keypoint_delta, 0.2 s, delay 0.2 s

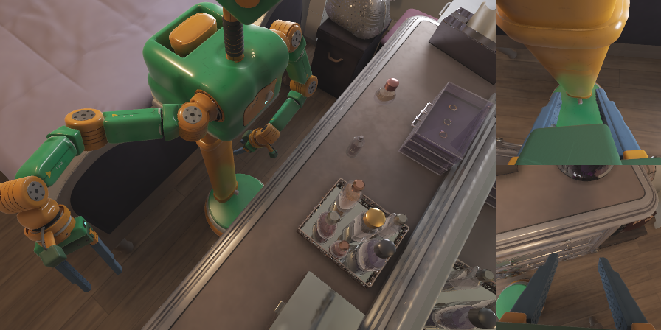R -302 629 68, 25 86 -44, -86 0 -50, 54. L -44 1029 600, -47 84 27, 48 -1 88, 46. Camera 1818, -1 89 45, 100 1 0

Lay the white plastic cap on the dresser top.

R500500500 L500500498499501497501501495
